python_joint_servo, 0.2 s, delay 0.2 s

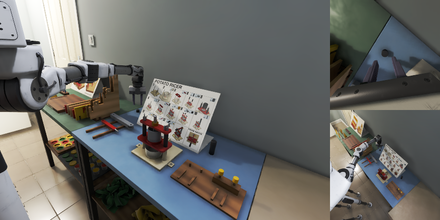R joints -31 89 99 40 -96 -84 -44, 924 127 70, -1 0 -100, 56 -83 0, 38. Torso joints 642. Base. Camera 66 -458 456, 85 37 -38, 42 -91 6
arm.servo_j([-0.534, 1.551, 1.721, 0.705, -1.679, -1.468, -0.763])
arm.gripper.move(0.038)
torso.move(0.642)
base.move(0.000, 0.000, 0.000)

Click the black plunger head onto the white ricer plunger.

arm.servo_j([-0.505, 1.503, 1.721, 0.639, -1.649, -1.425, -0.938])
